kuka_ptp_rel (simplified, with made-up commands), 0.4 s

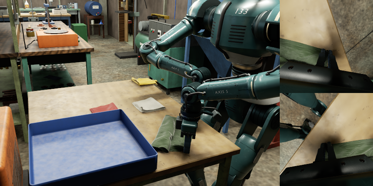R joints 61 9 -102 109 57 -85 -35, 259 35 13, 1 0 -100, 65 76 1, 9. L joints 73 42 -105 106 69 -69 -151, 397 165 13, 1 0 -100, 66 75 0, 11. Torso joints 435. Base. Camera 891 757 518, -43 -83 -37, -89 45 2

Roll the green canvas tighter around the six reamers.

R: PTP_REL {A1 -0.06, A2 -0.36, A3 0.11, A4 -0.73, A5 0.39, A6 0.05, A7 -0.43}
R: GRIP(6.5)
L: PTP_REL {A1 0.05, A2 -0.18, A3 0.06, A4 0.16, A5 0.00, A6 -0.17, A7 0.29}
L: GRIP(9.1)
